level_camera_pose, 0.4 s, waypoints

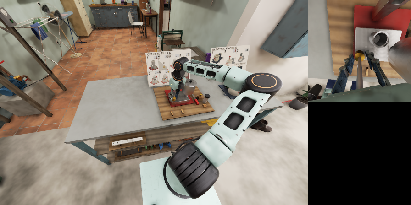R 154 578 551, 0 100 1, 86 0 51, 42. Base. Camera 656, 0 75 66, 100 0 0
R539644388500600501586500551042 B500500500

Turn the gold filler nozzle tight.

R539645388500600501586500550025
